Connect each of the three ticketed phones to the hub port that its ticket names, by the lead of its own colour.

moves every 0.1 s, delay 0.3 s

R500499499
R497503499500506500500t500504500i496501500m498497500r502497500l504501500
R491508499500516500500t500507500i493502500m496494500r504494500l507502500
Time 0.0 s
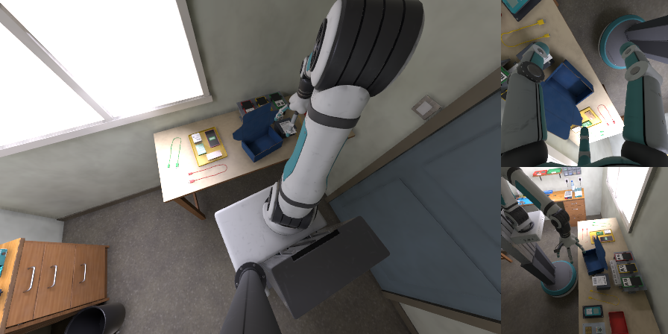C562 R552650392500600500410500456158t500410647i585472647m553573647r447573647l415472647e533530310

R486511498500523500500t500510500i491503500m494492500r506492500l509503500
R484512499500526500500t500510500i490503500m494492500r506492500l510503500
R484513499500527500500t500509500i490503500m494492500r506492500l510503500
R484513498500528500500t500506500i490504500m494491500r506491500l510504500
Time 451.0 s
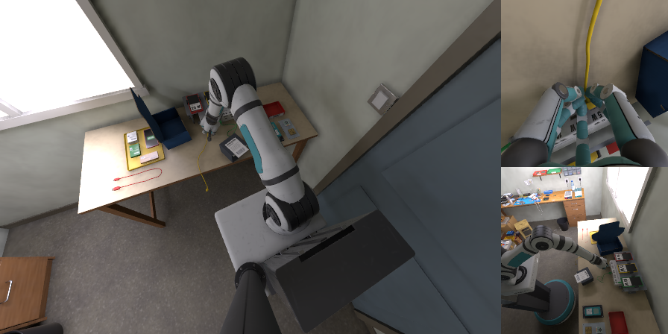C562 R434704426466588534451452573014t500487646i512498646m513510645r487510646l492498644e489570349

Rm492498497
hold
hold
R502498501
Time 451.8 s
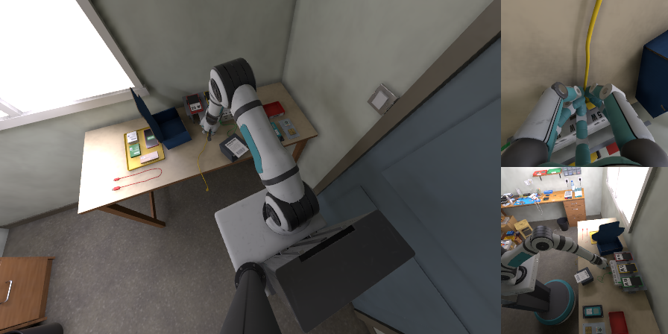C562 R434704426465588534451452573013t500487646i511497646m513508645r487508645l494497643e489570349

Rt500504498i494501497m494499498r508498497l501501499
Rt500502499i497501498m496501500r507501499l499500501
Rr506501499l498500501
hold
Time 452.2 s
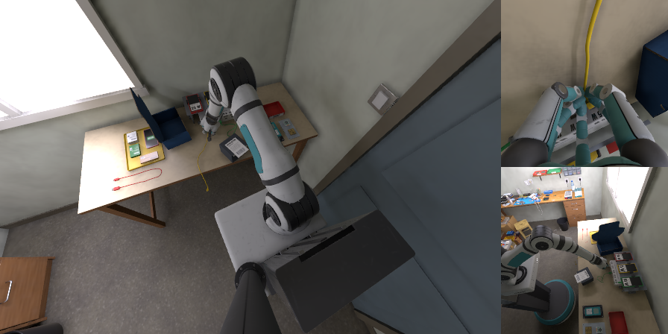C562 R434703425466587534451452573012t500487646i512497646m511508644r487509645l494498643e489569348

Ri496500498
hold
hold
R503500500499497503500
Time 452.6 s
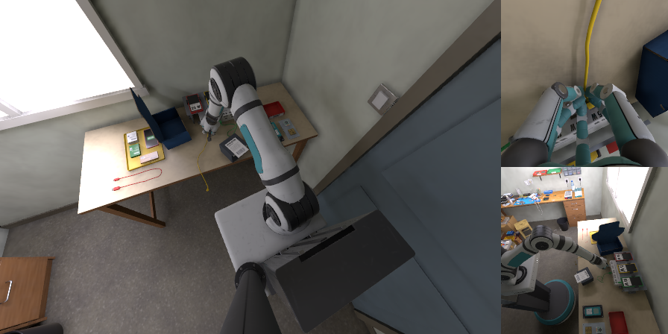C562 R434703425466587534451452573013t500487646i512497646m511509645r487509646l493498644e489569348

R503500501497494505500
R504500503497492506500m496501499
R503499503497493506500
R502499502499496504500m496501499
Rt500504499i495501498m495500499r507499498l501500500
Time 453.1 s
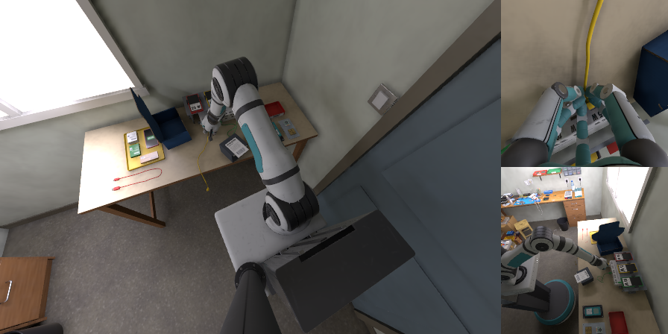C562 R435704425460587530449452571013t500487646i512497646m511509645r487509646l493498644e492570351

Rt500504498i494501497r508498497l501500499
Rt500505497i493502496m494499498l502501499
Rt500505497i492502496m494498498r509497497l502501499
hold
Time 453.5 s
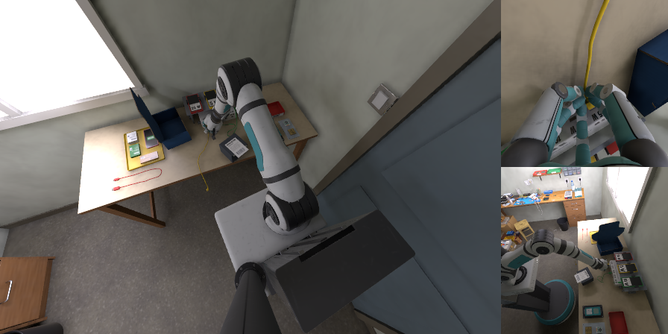C562 R435704426454585526447451569013t500487646i512497646m511509645r487509645l494498644e493571352

Rt500506498i492502496l502501499
Rt500506497m493498497r509497496
Rt500505498r509498497
Rt500504498i494501497m495499499r508499498l500501500
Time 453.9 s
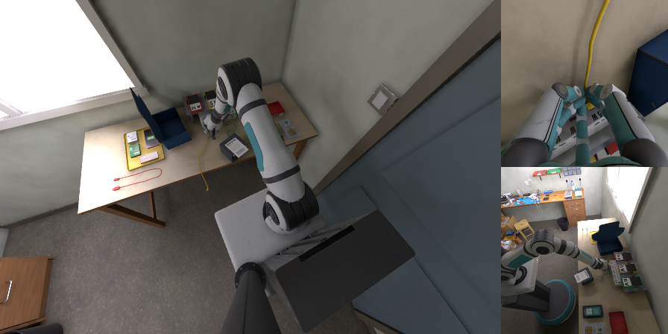C562 R435704426454585526447451569012t500487646i512497646m511508645r487509646l495498643e493571352

Rt500502499i496500498m496501500r507501499l498500501
R501498502i497500499m496502500r506501499l497500502
R500498503500500500500t500502499m497502500r506502499l497499502
R500498504t500502499i497500499m497503500
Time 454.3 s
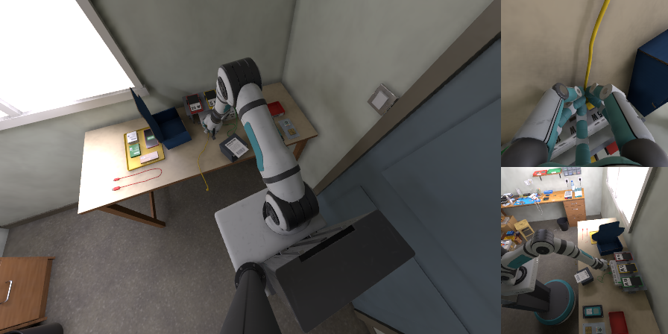C562 R435704426454585526447451569012t500487646i512497646m511508645r487509646l495498643e493571352

R500498504r505502500l497499502
R500498505t500502499i498501499m497504501r505502500
R500498505
R500498506r505502500
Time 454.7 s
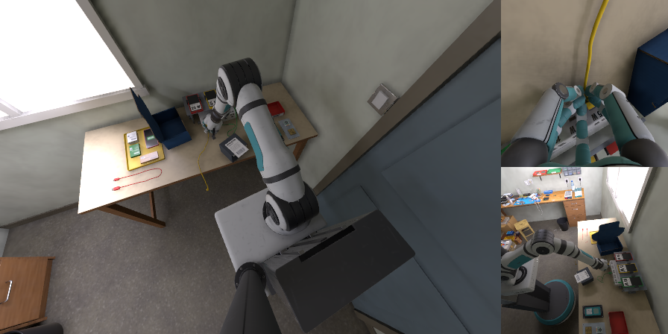C562 R435703427454585526447451569013t500486647i513496647m512508645r487509646l494498644e493572352

R499497506i497501499
hold
hold
Rl497500501
